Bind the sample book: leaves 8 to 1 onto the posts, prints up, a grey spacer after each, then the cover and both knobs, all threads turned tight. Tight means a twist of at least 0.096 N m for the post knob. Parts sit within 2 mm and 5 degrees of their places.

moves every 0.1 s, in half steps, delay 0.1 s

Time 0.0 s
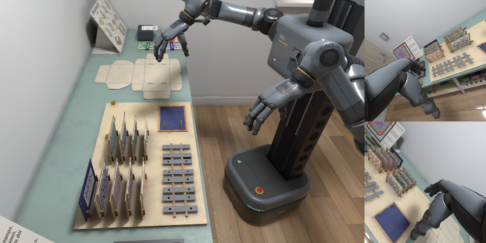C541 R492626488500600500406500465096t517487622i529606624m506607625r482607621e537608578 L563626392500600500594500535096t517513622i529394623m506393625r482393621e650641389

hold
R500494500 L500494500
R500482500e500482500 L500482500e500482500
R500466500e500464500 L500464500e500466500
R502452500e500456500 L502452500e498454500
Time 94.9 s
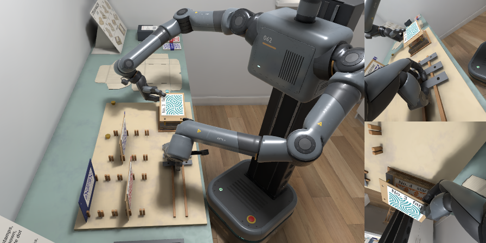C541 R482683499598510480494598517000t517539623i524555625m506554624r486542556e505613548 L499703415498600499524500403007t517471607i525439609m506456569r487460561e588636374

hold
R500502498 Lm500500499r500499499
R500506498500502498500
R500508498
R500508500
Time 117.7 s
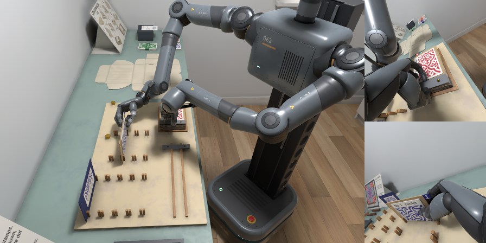C541 R446686451501541409400495497002t517537624i524555626m506556625r487540567e501603544 L494695467502600500529499404007t517471608i525440610m506455564r486458557e572636396

Rt500502499i500497499m500497500 L500502500
Rt501512496i499492497m500496498r500500499
Rt503523491i499487495m500492495r500500497
Rt504530487i499483493m500488493
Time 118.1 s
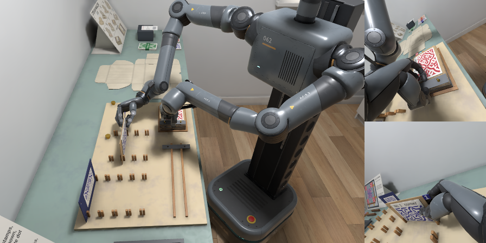C541 R446686451501541409400495497000t517538624i524554625m506554625r487540565e501603544 L493695467502600500529499404007t517471608i525440610m506455564r486458557e572636396

Rr500500497
R500498500m500488493r500500497
R500492500r500500497
R500474500r500500497
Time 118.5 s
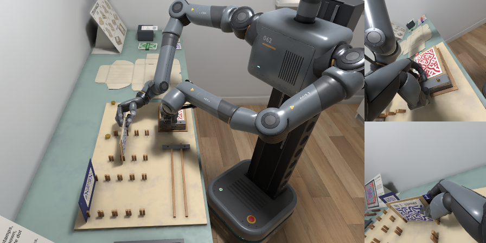C541 R446686451501541409400496497000t516539624i524554625m506554624r487540561e501602544 L493695467502600500529499404007t517471608i525440610m506455564r486458557e572636396

R500452500
R500426500r500501497
R500408500
R502404500
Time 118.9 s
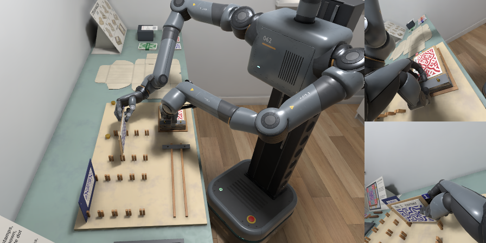C541 R446673451501541409400495497000t516539624i524554625m506554624r487541558e504593549 L493695467502600500529499404007t517471608i525440610m506455564r486458557e572636396

R502408498r500501499
R500428498
R500454500
R500476500
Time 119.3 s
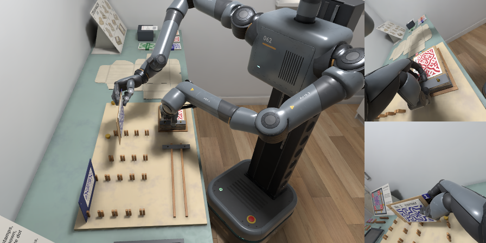C541 R446655451501541409400495497000t516539624i524554625m506554624r487542557e509584553 L494695467502600500529499404007t517471608i525440610m506455564r486458557e572636396

hold
hold
hold
R504502503501498496500 Lt501496498i500504498m500500499
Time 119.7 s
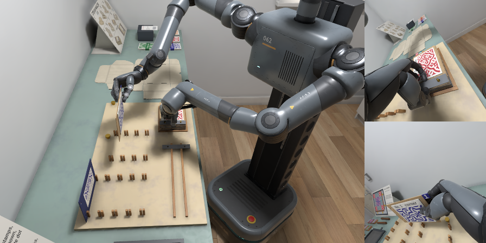C541 R446654451501541409400495497000t516539624i524554625m506554624r487542557e509584553 L493695467502600500529499404007t517471608i525440610m506455564r486458557e572636396

R505508509502498490500 Lt500499500i500501500m500500499
R509514522503498482500 Lt500501500i500499500m500500501
R513520531505498472500 Lt500502500i500498500m500500501
R518522535506498466500 L502496500t500502500i500497500
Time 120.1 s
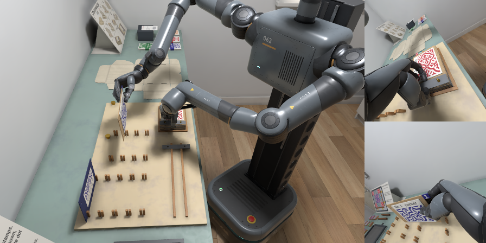C541 R449658456510542410401513495000t516539624i524554625m506554624r487542557e511582555 L494695467502600500529499404009t517472608i525438610m506455565r486458557e572636396

R518522537506500466500 L502492500t500503500i500496500
R518520537505500468500 L500482498i500495500m500501505r500501504
R520516536505500468500e515480505 L500472498m500500506r500502506
R522514538505500468500e515480507 L502468486i500498499m500500506r500502507
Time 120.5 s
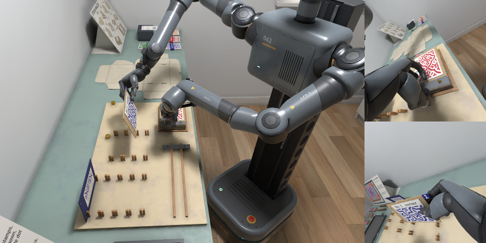C541 R452662463518543411406533497000t516539624i524554625m506554624r487542557e515579557 L494692467502600500529499404013t517474608i526434610m506456569r487459561e572635395

R525512543506502466500 L506470464500502500500m500500505r500501505
R528514549506502464500 L510468439500504502500m500500504r500500503
R530512554508502463500 L514466415499504504500t500500499r500500502
R529508556506502464500e533498524 L516464403499506504500e531484432
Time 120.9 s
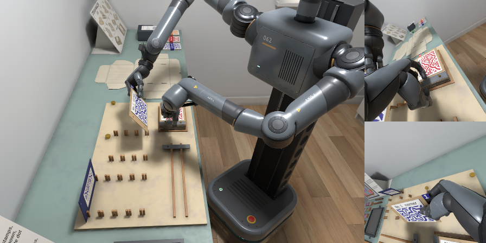C541 R459665474528540413418557500000t516539624i524554625m506554624r487542557e520576561 L495685454500600499527499404014t517475608i526433609m506456574r487460566e576633385

R532506554506502464500 L516466401500506502500
R534504552506502464500 L513472423500504502500
R536504553506504464500 L508484453500504500500
R535500544504504464500 L504492478
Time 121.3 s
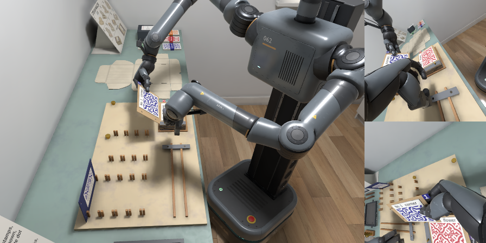C541 R467666485535535413437577506000t516539624i524554625m506554624r487542557e527576565 L498679438498600499523500403014t517474607i526433609m506456574r487460566e581630375

R538498541506504464500 L501496492500500500500
R539496537506504463500 L500500498
R542492529504502462500
R544490526504502464500e517502509
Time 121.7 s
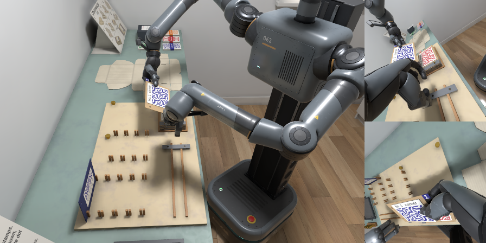C541 R476665494541528413461591511000t516539624i524554625m506554624r487542557e531575567 L498679437498600499523500403014t517474607i526433609m506456574r487460566e582630374

R545490524506502464500e517502509
R545488522506502464500e515500507
R543484521504502466500t506528487i499483492m500489494r500501499
R536486518503502472500
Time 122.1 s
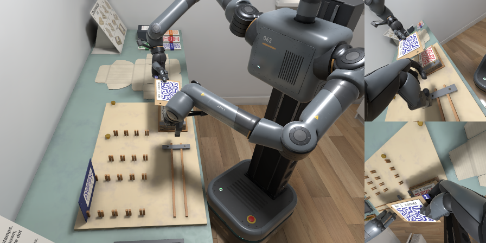C541 R486662499545520413487598515000t516539624i524554625m506554624r486542557e535575569 L498679437498600499523500403014t517474607i526433609m506456574r487460566e582630374

R522490512501500482500
R511494506500498490500
R504498503
hold
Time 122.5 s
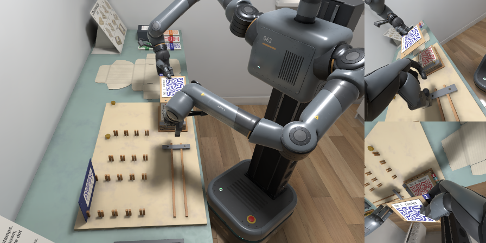C541 R489660501546516413496599516000t517539624i524554625m506554624r486543556e536575569 L498679437498600499523500403014t517474607i526433609m506456574r487460566e582630374

R500500498500500500500
hold
hold
R500504500 L500504500
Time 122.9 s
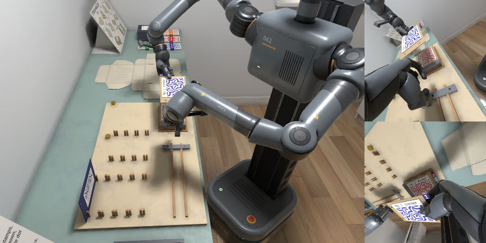C541 R489660501546516413496599516000t517539624i524554625m506554624r486543556e536575569 L498679437498600499523500403014t517474607i526433609m506456574r487460566e582630374

R500518500e502518500 L500518500e500516500
R500534500e504536503 L500534500e500534500
R500546500e500542500 L500546500e500542500
R500550500e496540497 L500550500e500544502
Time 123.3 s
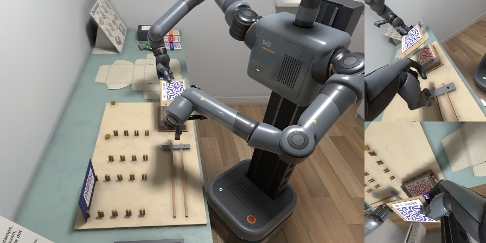C541 R489667501546516413496599516000t517539624i524554625m506554624r486543556e535581569 L498686437498600499523500403014t517474607i526433609m506456574r487460566e582636374

R500548500e496542499 L500548500e500544502
R500540500e500540500 L502540500e500542500
R502538500e502540500 L502538500e500540500
R502534500e504540501 L500536498e500538500
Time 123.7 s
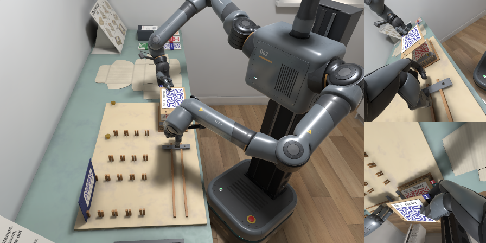C541 R489678501546516413496599516000t517539624i524554625m506554624r486543556e535590569 L498697437498600499523500403014t517474607i526433609m506456574r487460566e582646374

R500524500e510538504 L500524498e498532498
L500508500
hold
hold
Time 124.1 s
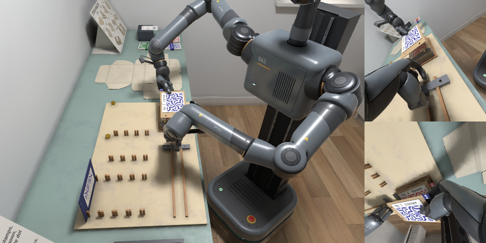C541 R489680501546516413496599516000t517539624i524554625m506554624r486543556e536595570 L498698437498600499523500403014t517474607i526433609m506456574r487460566e582650374

hold
hold
R498508498506502501500 L500504500
R498514498512504502500 L500506500
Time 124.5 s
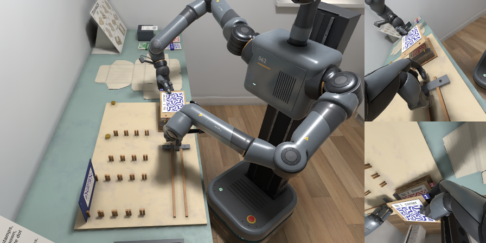C541 R489681501545519413496598519000t517539624i524554625m506554624r486543556e536595569 L498699437498600499523500403014t517474607i526433609m506456574r487460566e582650374

R498518498510502502500 L500516500
R500518498506500501500 L500524500
R500516500 L500520500
R500514500 L500512500500498500500t500498500i500503500
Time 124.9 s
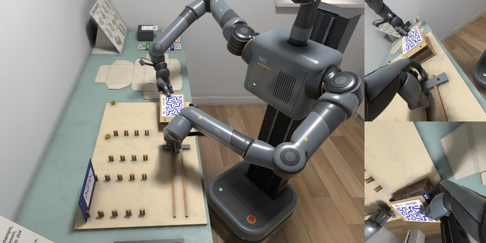C541 R488685500545523414495597523000t517539624i524554625m506554624r486543556e534595569 L498703437499600499523500403014t517474607i526433609m506456574r487460566e582651375

R500510500 L500506500t500495500i499505500
R500506500
Li499505500
Lt500502500i500501500
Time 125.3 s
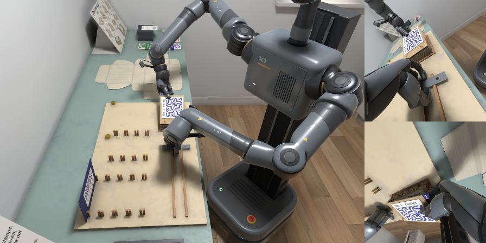C541 R488686500545523414495597523000t517539624i524554625m506554624r486543556e533595568 L498704437499600499524500403008t517471608i525438609m506456574r487460566e582652375

Lt501499499i500503498m500501498r500500498
Lt501497499m500500497r500500497
Lt501497499m500500497r500500497
Lt501496499i500503499m500500497r500500497
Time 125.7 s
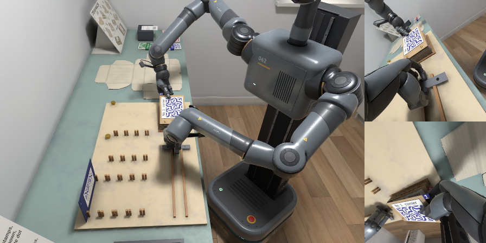C541 R488686500545523414495597523000t517539624i524554625m506554624r486543556e533595568 L498704437499600499524500403008t517471607i525438608m506456571r487460563e582652375

Lm500500497r500500497
Lm500500497r500500497
Lm500500497r500499498
hold
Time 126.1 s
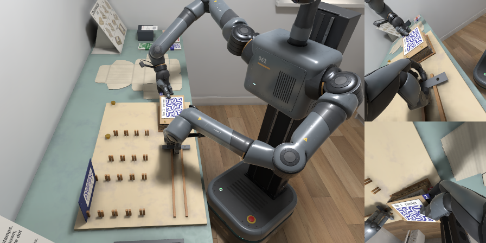C541 R488686500545523414495597523000t517539624i524554625m506554624r486543556e533595568 L498704437499600499524500403007t517471607i525439608m506456567r487459560e582652375

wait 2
Rt504528487
hold
Rt502516494i499490496m500494497 L500500500
Rt501501500i500499500m500499500 L500498500
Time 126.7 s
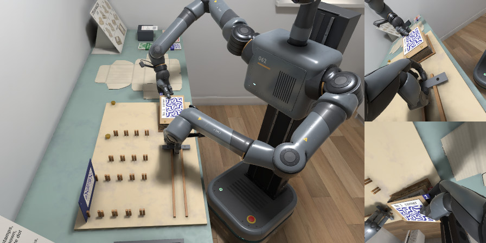C541 R488686500545523414495597523000t517539624i524554625m506554624r486543556e533595568 L498704437499600499524500403007t517471607i525439608m506456567r487459560e582652375

R502498500t500499500i500501500m500501500 L500494500
R502496502t500499500i500501500m500501500 L500486500
R499498506t500499499i500502499m500502499 L500474500
R499500516t500498499i500502499m500503499 L500466500
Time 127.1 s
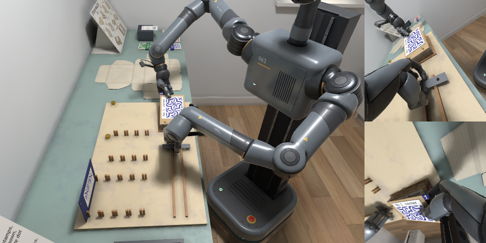C541 R488686501545523414495597523003t517536624i524556625m506556624r486543556e534595568 L498700437499600499524500403007t517471607i525439608m506456567r487459560e582651375

R499504528t500494500i501510501m500506500r500499503 L500462500t500496498i500504499m500500499r500499499
R497506540t500495500i501507500r500499505 L502460502
R497504544500500502500t500497500i500503499r500499505 L498462512m500499498r500499498
R497496540499500508500i500499499r500499505 L496470526500500498500
